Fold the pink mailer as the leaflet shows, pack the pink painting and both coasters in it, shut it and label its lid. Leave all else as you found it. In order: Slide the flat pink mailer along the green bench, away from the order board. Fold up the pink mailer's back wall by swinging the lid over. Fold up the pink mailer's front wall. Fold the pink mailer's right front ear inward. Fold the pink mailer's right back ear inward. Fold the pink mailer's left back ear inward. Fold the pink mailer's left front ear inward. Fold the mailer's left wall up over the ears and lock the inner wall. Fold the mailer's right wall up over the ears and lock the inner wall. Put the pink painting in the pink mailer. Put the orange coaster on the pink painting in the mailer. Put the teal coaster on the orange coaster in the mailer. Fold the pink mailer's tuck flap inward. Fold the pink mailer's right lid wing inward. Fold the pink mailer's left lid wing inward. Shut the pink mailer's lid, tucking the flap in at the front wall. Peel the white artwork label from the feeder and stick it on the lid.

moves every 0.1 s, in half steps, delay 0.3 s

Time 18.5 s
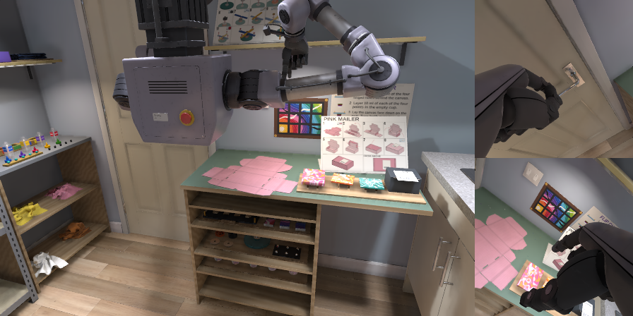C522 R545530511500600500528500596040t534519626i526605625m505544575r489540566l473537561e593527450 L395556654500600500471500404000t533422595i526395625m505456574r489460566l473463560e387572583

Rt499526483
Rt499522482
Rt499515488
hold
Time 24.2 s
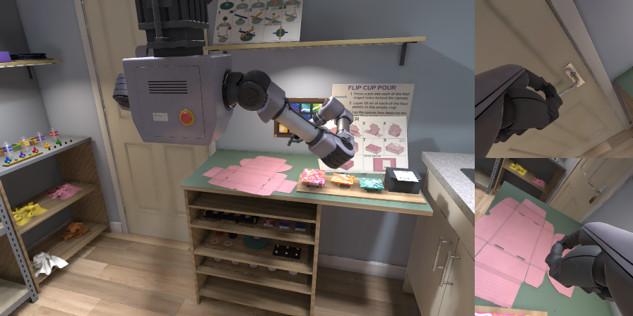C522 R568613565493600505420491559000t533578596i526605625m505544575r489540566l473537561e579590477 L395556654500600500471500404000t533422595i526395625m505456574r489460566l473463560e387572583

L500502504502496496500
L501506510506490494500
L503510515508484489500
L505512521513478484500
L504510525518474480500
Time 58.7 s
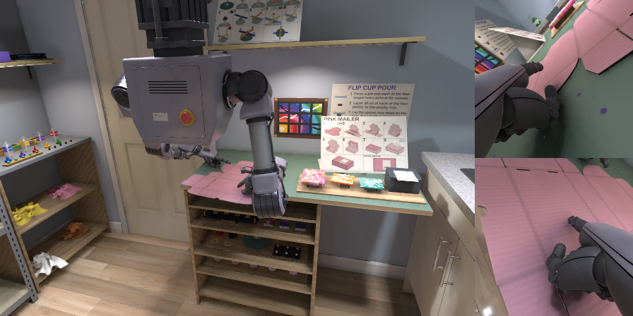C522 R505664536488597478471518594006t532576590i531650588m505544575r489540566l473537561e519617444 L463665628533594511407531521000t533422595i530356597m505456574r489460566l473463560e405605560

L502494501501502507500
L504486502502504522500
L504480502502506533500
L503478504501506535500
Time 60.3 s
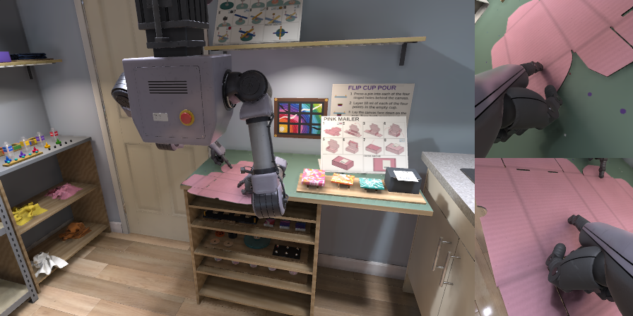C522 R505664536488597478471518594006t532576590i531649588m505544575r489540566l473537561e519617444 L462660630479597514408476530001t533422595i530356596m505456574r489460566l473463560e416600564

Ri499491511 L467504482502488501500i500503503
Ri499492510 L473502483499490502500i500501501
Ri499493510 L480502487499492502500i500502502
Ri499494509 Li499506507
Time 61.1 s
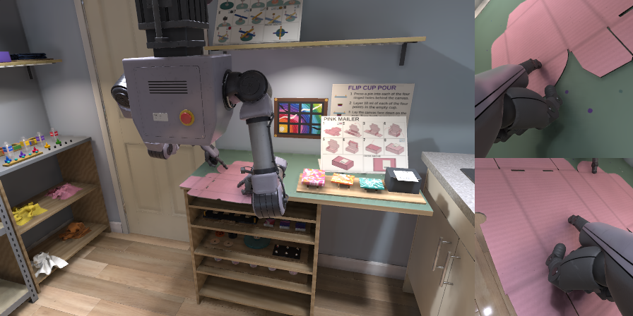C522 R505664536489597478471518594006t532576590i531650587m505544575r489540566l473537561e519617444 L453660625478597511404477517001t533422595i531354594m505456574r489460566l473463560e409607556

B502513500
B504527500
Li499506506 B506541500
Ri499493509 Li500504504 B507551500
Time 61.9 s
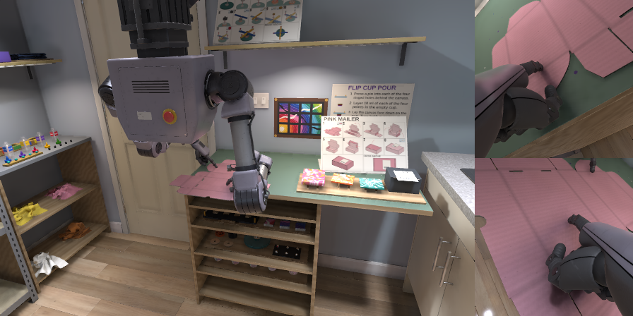C522 R488664544488597478472518594006t532576590i531649588m505544575r489540566l473537561e505617451 L437660633479597511404478518000t533422595i530357597m505456574r489460566l473463560e394607563

Li500505505 B507547500
B505534500
Ri499492511 Li499505505 B503520500
Li499505506
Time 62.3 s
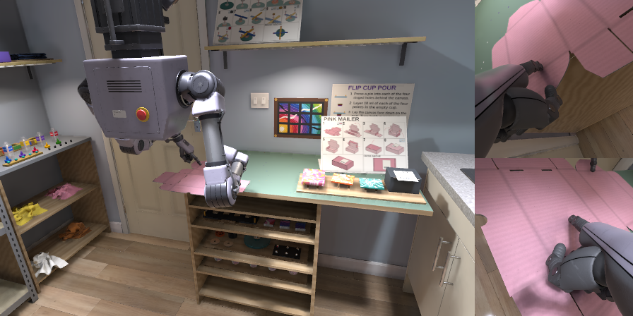C522 R464664555488597478472518594006t532576590i531650587m505543575r489540566l473537561e481617462 L413660644479597511404477518000t533422595i530356596m505456574r489460566l473463560e370607574

Ri499492511
hold
hold
Li500502503
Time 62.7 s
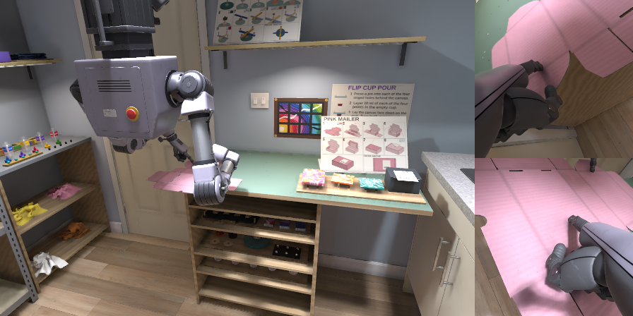C522 R457664558488597478472518594006t532576590i531650587m505543575r489540566l473537561e472617466 L406660648479597511404477518000t533422595i530357597m505456574r489460566l473463560e361607578

Li500501502
Li500501500
Li501496495
hold
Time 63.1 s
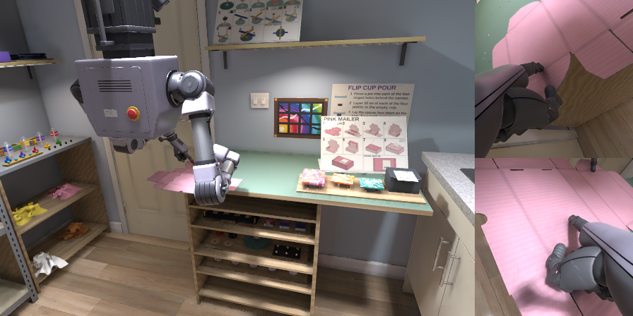C522 R458664558489597477471519594006t532576590i531651587m505543575r489540566l473537561e472617466 L406660647479597511404478518000t533422595i530357598m505456574r489460566l473463560e361607578

hold
R499504497500500500500 L493488501500500496500i501497495
R500508496 L484480505500498488500i501497495
R501514494i499491511 L463494514500494479500
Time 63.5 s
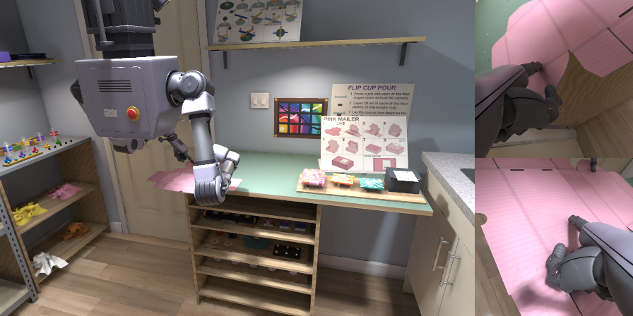C522 R458664558489597477471519594006t532576590i531651587m505543575r489540566l473537561e472617466 L406660647479597511404477518001t533422595i531354594m505456574r489460566l473463560e361607578

R504518493i499491511 L447516521502492471500i500499498
R502520492 L437530520503490465500i500500499
R503522490i499491511 L435538519506488464500
L442552514507488465500
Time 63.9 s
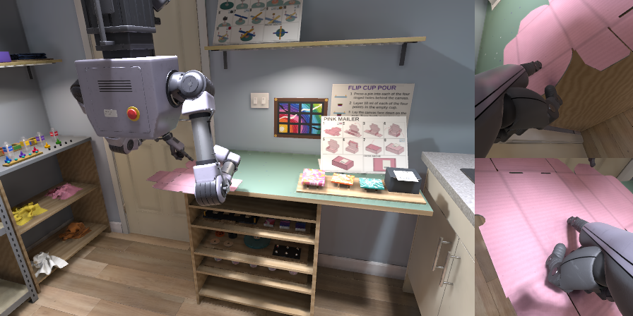C522 R458664558487597481471515595005t532576590i531648590m505543575r489540566l473537561e473616465 L401659649490599510402488515002t533422595i531353593m505456574r489460566l473463560e356607579

L459564508507488467500i500498497
L484578500506488472500
L514582492504492475500
R503520490i499491511 L552564480504496480500
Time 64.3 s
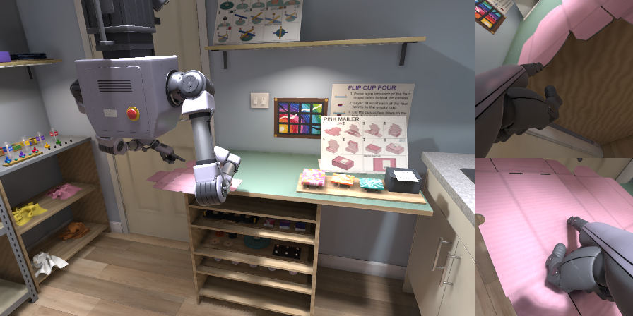C522 R458664558487598483471513595005t532576590i531648590m505543574r489540566l473537561e473616464 L390668653515598514401514507001t533422595i530356596m505456574r489460566l473463560e344606577

L576538473503498486500
L588524468500500491500
L579514472500500496500
L572506476
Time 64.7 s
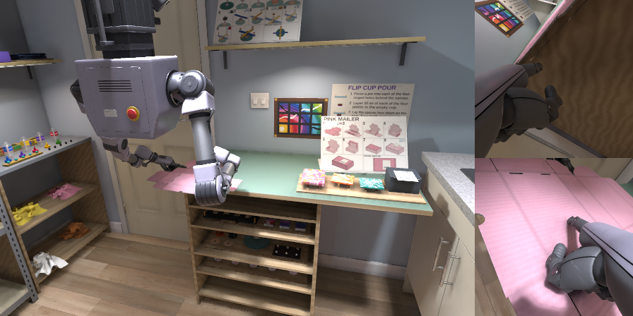C522 R458664558487598483471513595005t532576590i531648590m505543574r489540566l473537561e473616464 L396682651531593518405531502001t533422595i530356596m505456574r489460566l473463560e349605580

L559496480500502500500
L540476490498506499500
L516456500497510501500
L506446506498512504500
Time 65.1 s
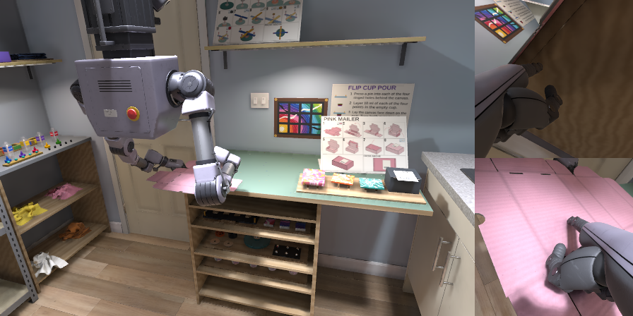C522 R458664558487598483471513595005t532576590i531648590m505543574r489540566l473537561e473616464 L413685646534592518406534503001t533422595i530356596m505456574r489460566l473463560e357609576

L503444504498514504500
L502444505498518504500
L502448505500518504500i501496495
L501466503499512502500
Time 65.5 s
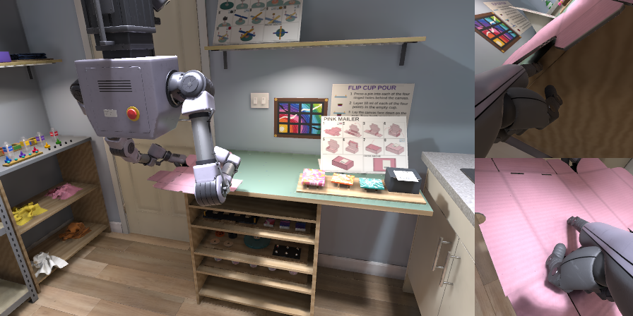C522 R458665558487598483472513595005t532576590i531648590m505543574r489540566l473537561e473616464 L417675646534593515406533509001t533422595i530356596m505456574r489460566l473463560e358610574

hold
Li501497495
L501500498500500500500i501497495
L503496499501502498500
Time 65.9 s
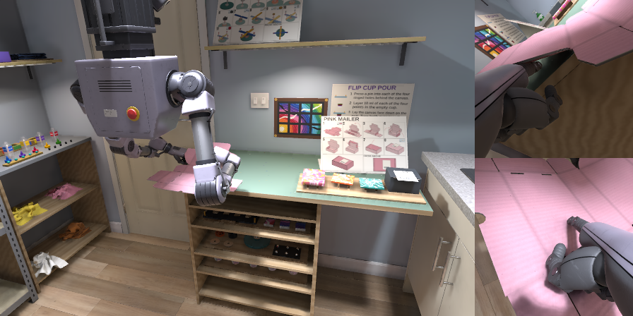C522 R458665558487598483472513595005t532576590i531648590m505543574r489540566l473537561e473616464 L417667646533594511407531519002t533422595i531354594m505456574r489460566l473463560e358608577

R501524489 L512480495501508489500i501497495
R501528489 L521462491502514480500
L514452483500516484500
L501448478499514493500
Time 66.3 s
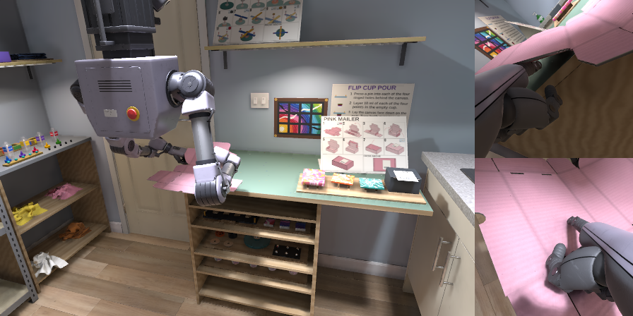C522 R458665558487598483472513595005t532576590i531648590m505543574r489540566l473537561e473616464 L417666646535593511408532520002t533422595i531353593m505456574r489460566l473463560e358608577

L490448472498514499500
Ri499491511 L489450466500516500500
L485454460501514503500
L482458454504510505500
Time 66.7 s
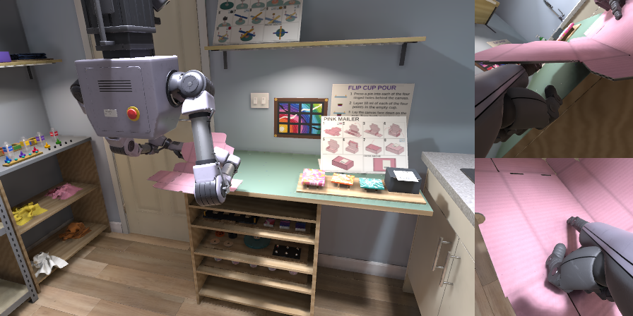C522 R458665558487598484472512595005t532576590i531648591m505543574r489540566l473537561e473615463 L420655643544589507414541530002t533422595i531353593m505456574r489460566l473463560e358608577

L476460448507504508500
L474464443509502509500
L473468442510502510500
L472474439509500512500
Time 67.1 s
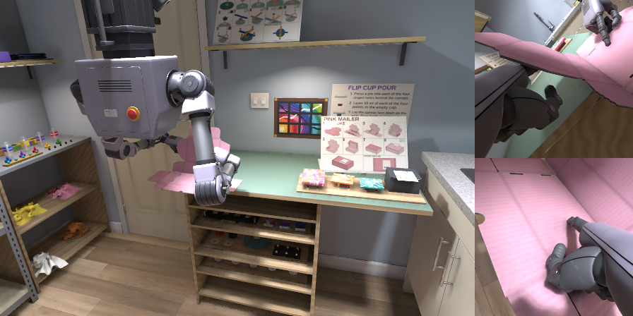C522 R458665558487598484472512595005t532576590i531648591m505543574r489540566l473537561e473615463 L417646634542590506415537538002t533422595i531353593m505456574r489460566l473463560e354611571

L471482436507498513500
L472490435504498514500
L471498432501496514500
L472506435500496516500
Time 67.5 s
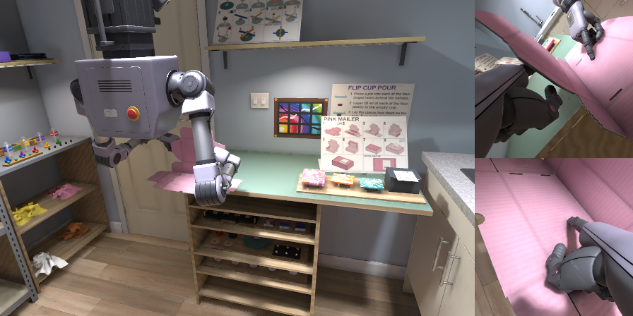C522 R458665558487598484471512595005t532576590i531648591m505543574r489540566l473537561e473616463 L411639622534593513412527540002t533422595i531353593m505456574r489460566l473463560e346616560

L472512435500496516500t500500498
L473520440499496515500t500502500i500498497
L474528443497496514500t500505502i500499500
L478528449497496514500t500506503i500501502
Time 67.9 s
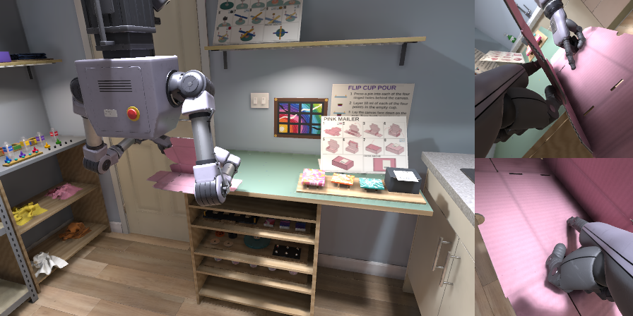C522 R458665558487598484471512595005t532576590i531648591m505543574r489540566l473537561e473615463 L404639608522596516409515538002t533422595i531353592m505456574r489460566l473463560e338618549

L486520467497498510500t500505502i500503504
L495508488t500502500i500504505
Lt500498496
Lt500496495
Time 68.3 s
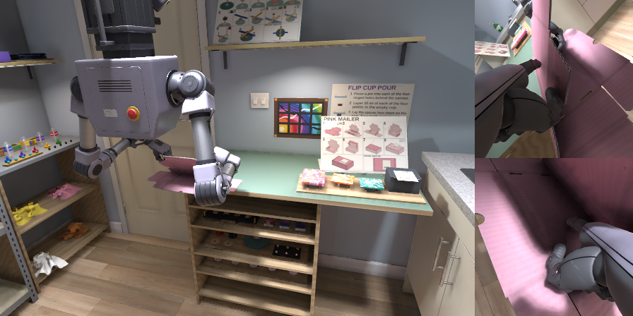C522 R458665558487598484471512595005t532576590i531648591m505543574r489540566l473537561e473616463 L399645597512598515406506534007t533426596i531353592m505456574r489460566l473463560e333619538

Li500502502
Lt500498497i500503503
Li500504505
Li500505505
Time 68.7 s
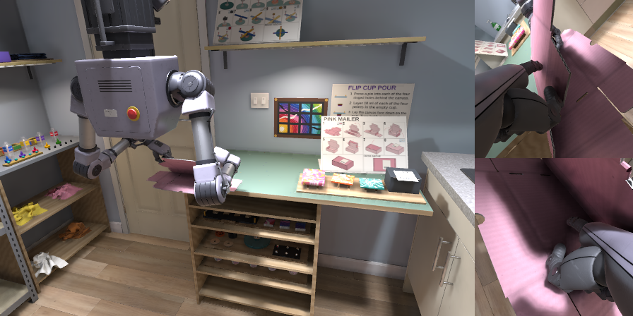C522 R458665558487598484471512595005t532576590i531648591m505543574r489540566l473537561e473616463 L399645597511598514406506534003t533425592i530356596m505456574r489460566l473463560e333619537

L496502498i500505505
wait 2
Li500503503
L500498504i500502503
L511484534502504492500i500503504
L525470566503506481500
L533472586501506478500i500502502
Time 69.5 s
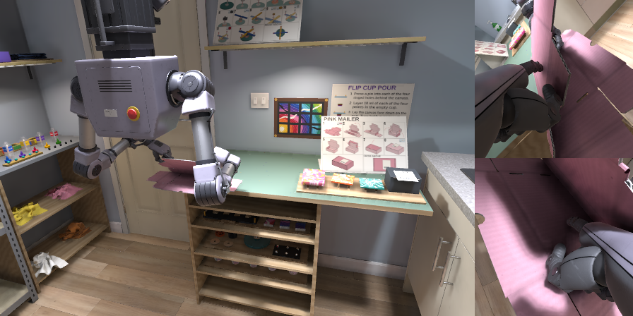C522 R458665558487598484471512595005t532576590i531648591m505543574r489540566l473537561e473616464 L399645597512598514406506534001t533423590i530358597m505456574r489460566l473463560e333619537

L537484591499506477500i500500499
L539500587496506477500i500497497
L541514588494504478500i501496495
L537530586492502482500
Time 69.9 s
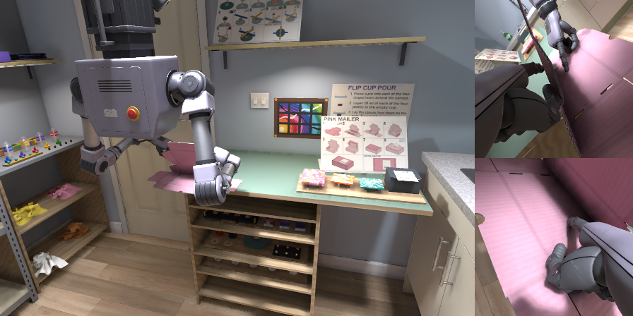C522 R458665558487598484471512595005t532576590i531648591m505543574r489540566l473537561e473616463 L404640609523596514409516538001t533423590i530359600m505456574r489460566l473463560e338618548

L533540582490498485500i500498498
L515544572490496490500i501497495
L490540560494494494500i500498497
R502526488 L452526547497494501500i500502502
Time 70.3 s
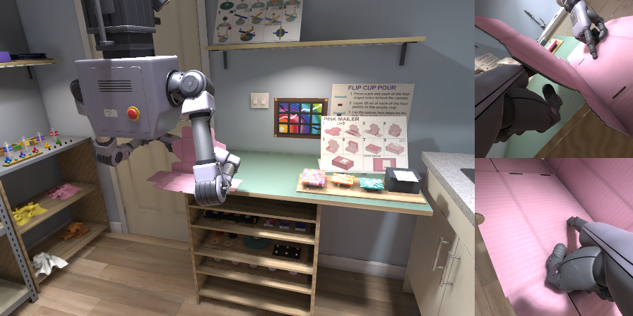C522 R458665558487598484471512595005t532576590i531648591m505543574r489540566l473537561e473616463 L413642628539592508414533539002t533423590i530357597m505456574r489460566l473463560e349615564

R502524488 L421508537500496509500
R501522489 L402500533502496513500
R501520489 L405498528503498511500
L419498511502498513500
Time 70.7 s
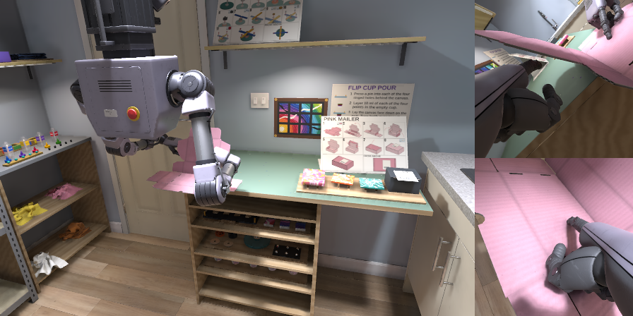C522 R458665558487598484471512595005t532576590i531648591m505543574r489540566l473537561e473616463 L412650641543590504415540535003t533423590i531355594m505456574r489460566l473463560e352608576

R501520489 L432496488500496516500
L459496446502494522500
L483496413504494525500
L503496394504496530500
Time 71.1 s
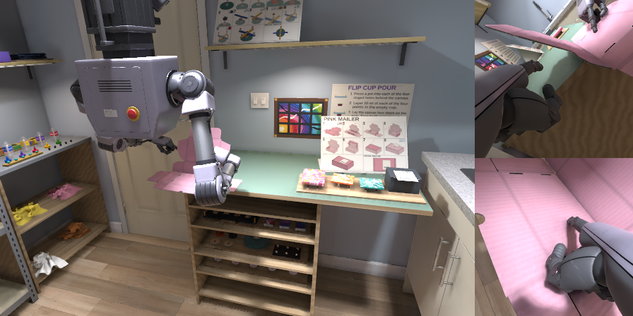C522 R458665558487598483471512595005t532576590i531648591m505543574r489540566l473537561e473616464 L393649647536593506411532534002t533423590i530357596m505456574r489460566l473463560e342604580

L511498397504496530500
L525502400504496530500
L539506403502494530500
L555506412499494531500
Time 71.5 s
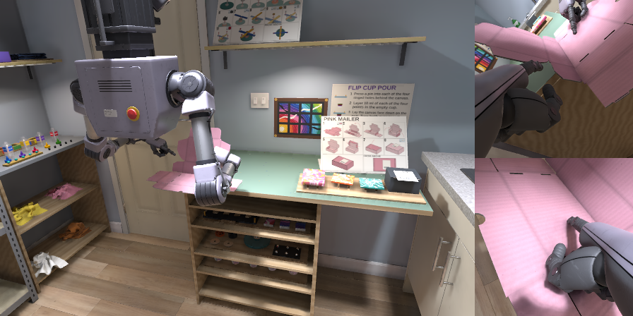C522 R458664558487598483471513595005t532576590i531648590m505543574r489540566l473537561e473616464 L387648632517598510406513531002t533423590i530357597m505456574r489460566l473463560e332611564

L564510424498494533500
R502520492487498495500 L566512442493496533500
R501520494487496495500 L560512457489496533500
R497520496486494497500i499491511 L532510479493496521500
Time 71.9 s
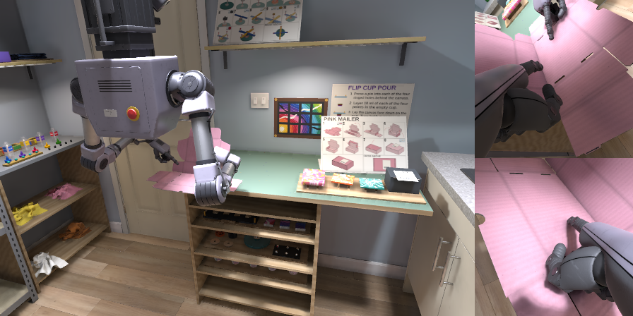C522 R458664558487598483471513595005t532576590i531648590m505543574r489540566l473537561e473616464 L394649611493599513404490527002t533423590i530357597m505456574r489460566l473463560e337618549

R497520496488494498500 L503510490498496508500
R494520499489494496500 L482510495499494502500
R496520498487494495500 L482510495498494499500
hold
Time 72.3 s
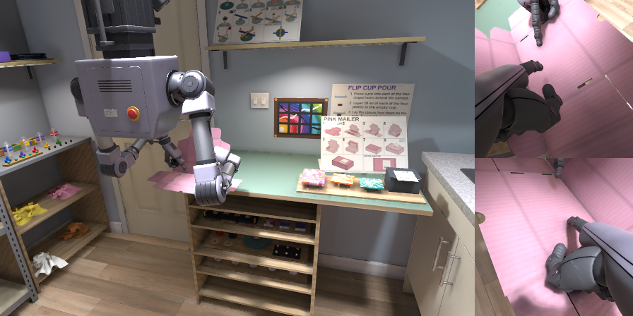C522 R458664558487598482470513594005t532576590i531648590m505543574r489540566l473537561e472616465 L405651602473596508407471524002t533423590i530357597m505456574r489460566l473463560e359622542

hold
hold
B500496500
B498487500
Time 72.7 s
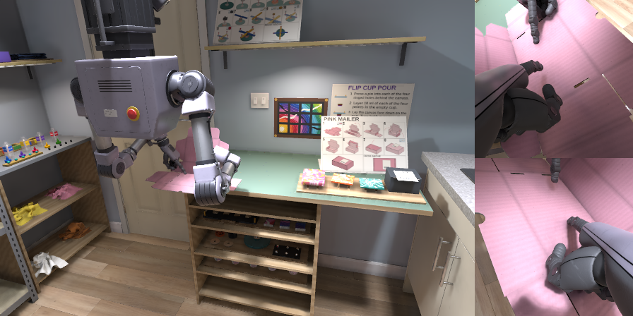C522 R457665559487598483467513594005t532576590i531648591m505543574r489540566l473537561e472617466 L402653601472596506407471521002t533423590i530357597m505456574r489460566l473463560e357622541

B496473500
B494459500
L505502496 B493448500
B493442500
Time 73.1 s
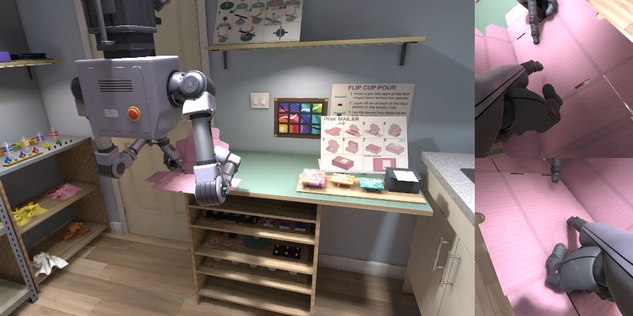C522 R458665559487598483467512594005t532576590i531648591m505543574r489540566l473537561e474617465 L403653600472596506407471521002t533423590i530357597m505456574r489460566l473463560e358622540

B493439500
B492441500
B492445500
B494456499
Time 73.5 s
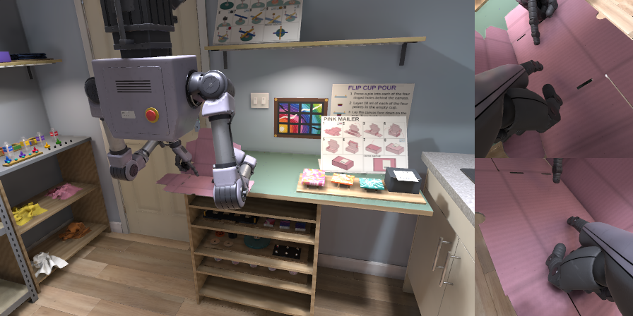C522 R477664551488598482466513593005t532576590i531648590m505544575r489540566l473537561e492617458 L422653592472596506407471521002t533423590i530357597m505456574r489460566l473463560e377622532

Ri499491511 B496467500
B498481500
hold
hold
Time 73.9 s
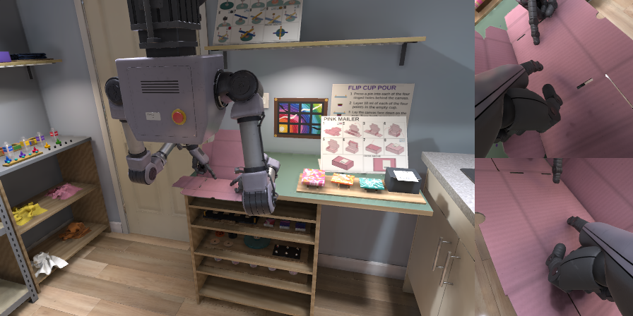C522 R499664541488598482466513593005t532576590i531648590m505544575r489540566l473537561e514617448 L445653582472596506407471521002t533423590i530357597m505456574r489460566l473463560e399622522

hold
hold
hold
R498500499500500500500i499491511 L496518498
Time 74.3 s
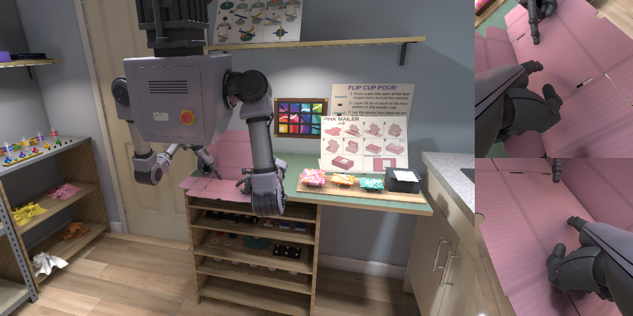C522 R504664539488598482466513593005t532576590i531648590m505543574r489540566l473537561e519617446 L449653580472596506407471522002t533423590i530357597m505456574r489460566l473463560e403622520

L496534498502498501500
Ri499491510 L496536495
R500502500492500498500i499490510 L493526501
R498486504485500494500 L492522502
